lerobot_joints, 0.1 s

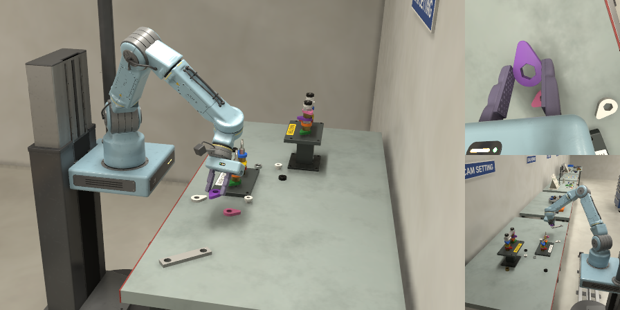R joints 60 41 41 104 -95 74 -75, 462 -372 109, -14 -56 -82, -97 25 0, 34. Torso joints 511. Base. Camera 790 -1773 783, -17 91 -37, 98 20 2
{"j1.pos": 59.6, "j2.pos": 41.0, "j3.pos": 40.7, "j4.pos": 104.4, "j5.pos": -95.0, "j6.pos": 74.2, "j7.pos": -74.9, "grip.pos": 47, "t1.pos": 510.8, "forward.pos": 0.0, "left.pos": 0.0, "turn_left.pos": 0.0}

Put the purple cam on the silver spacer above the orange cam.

{"j1.pos": 52.8, "j2.pos": 39.7, "j3.pos": 40.1, "j4.pos": 101.1, "j5.pos": -88.2, "j6.pos": 88.0, "j7.pos": -68.9, "grip.pos": 34, "t1.pos": 511.7, "forward.pos": 0.0, "left.pos": 0.0, "turn_left.pos": 0.0}
